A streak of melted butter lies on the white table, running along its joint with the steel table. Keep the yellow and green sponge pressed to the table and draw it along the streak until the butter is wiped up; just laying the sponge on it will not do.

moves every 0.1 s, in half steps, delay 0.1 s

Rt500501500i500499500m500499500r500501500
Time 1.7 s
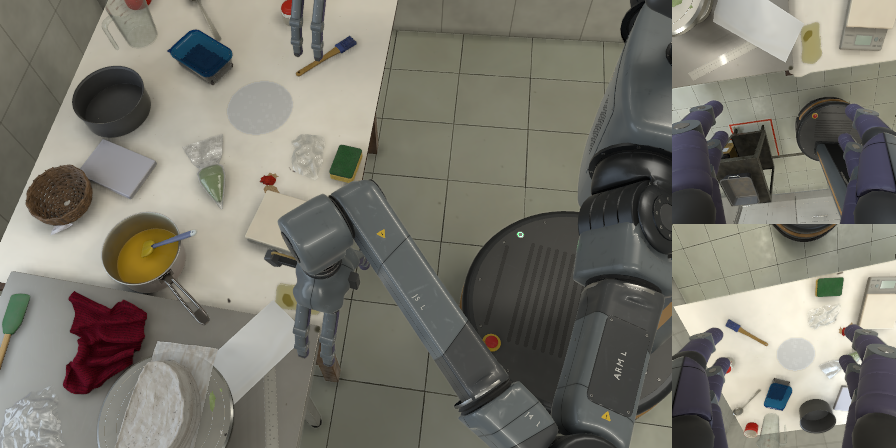C561 R467745506500600500465500406151t522413676i522587676m478587676r478413676e569693540 L471753352500600500535500594151t522588676i522412676m478412676r478588676e547711277

R502502498500502500500t500509500i500491500m500491500r500509500 L500500496
R501508494498506500500t500512500i500488500m500488500r500512500 L497500490
R505516487498514498500t500511500i500489500m500489500r500511500 L492500477
R506526479496524496500t500508499i500490499m500490499r500510499 L486498463
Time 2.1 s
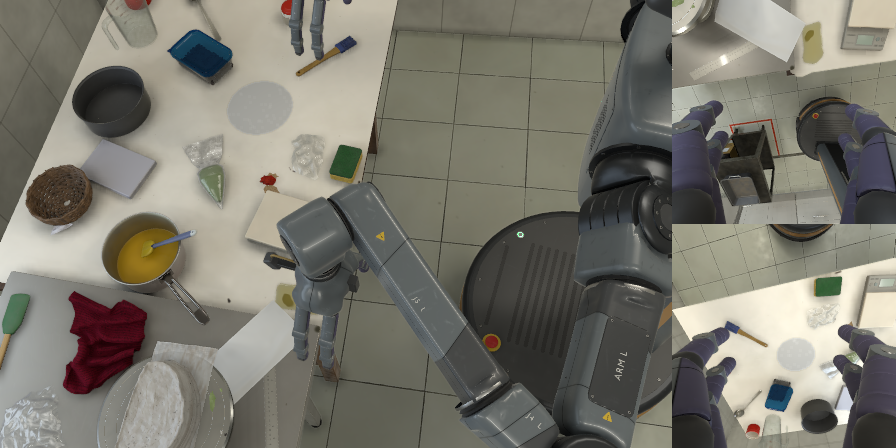C561 R467747504500600499460499408132t522424676i522575676m478575676r478425676e569694540 L470753349500600500535500594151t522588676i522412676m478412676r478588676e548712277

R507534473494530497500t500505500i500489500m500489500r500511500 L481498448
R507538471494534499500t500505500i500491500m500491500r500509500 L475500434
R509538469494534499500t500506500i500495500m500495500r500505500 L472500426
R511538469494534497500t500501500i500499500m500499500r500501500 L472500424
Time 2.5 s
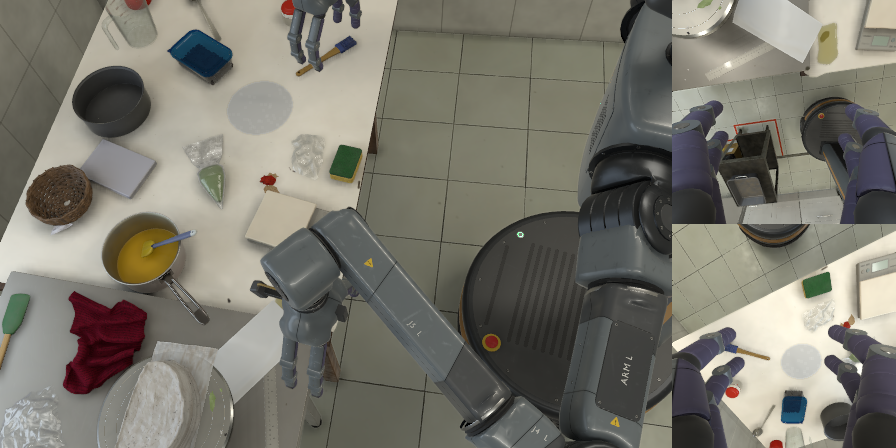C561 R469756497501600494438496422114t522432676i522565676m478565676r478435676e569698540 L465753335500600501535499594151t522588676i522412676m478412676r478588676e552716276

R509538469494534497500t500504501i500487500m500487500r500513500e504508504 L475500434
R509540469494536497500t500501500i500499500m500499500r500501500 L480500446
R509538469492536497500t500505500i500495500m500495500r500505500 L486500461
R509540469492534497500t500502500i500506500m500506500r500494500 L492500477
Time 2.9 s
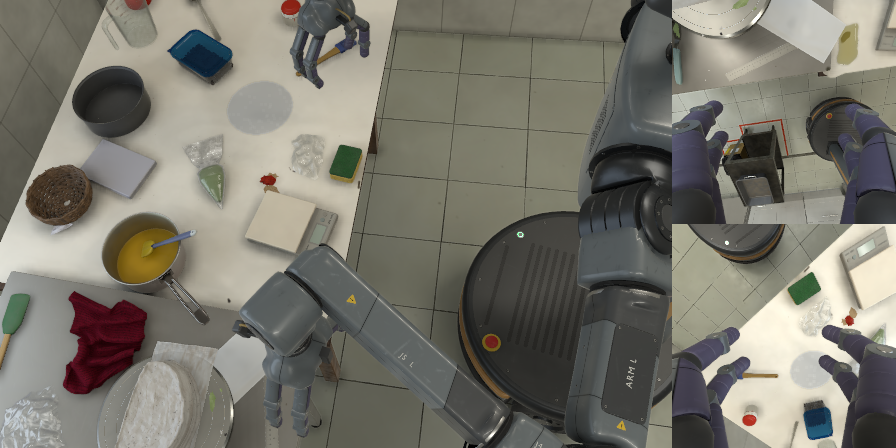C561 R471763491502599490421495439106t522434676i522559676m478559676r478441676e569699541 L461753323500600501535499594151t522588676i522412676m478412676r478588676e553717276

R509540469494534499500t500501500 L495498488
R511540469494534497500r500496500
R511542469494534497500
R511546465494536499500e504512504
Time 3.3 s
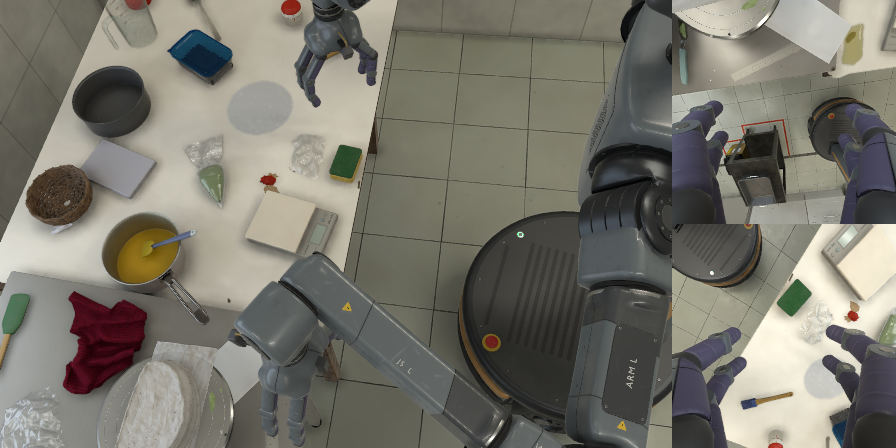C561 R473772484501599484407495463108t522436676i522563676m478563676r478437676e570703542 L460753321500600500535500594151t522588676i522412676m478412676r478588676e554718276

R511548465492536499500e504510504
R509546467492534497500
R507546471494534497500
R507544473494536499500
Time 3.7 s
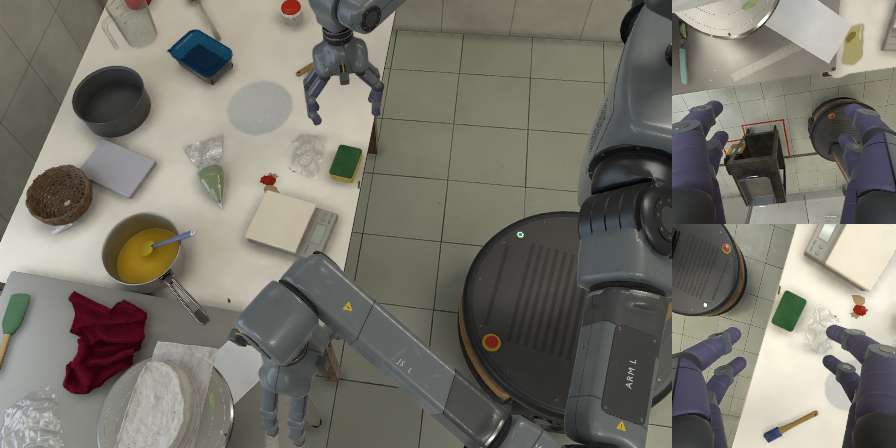C561 R475784475498598479400496493108t522436676i522564676m478564676r478437676e570708542 L460753321500600500535500594151t522588676i522412676m478412676r478588676e553718276

R506542477492536499500
R504538481492534499500
R503536486494532497500
R501532488494530497500
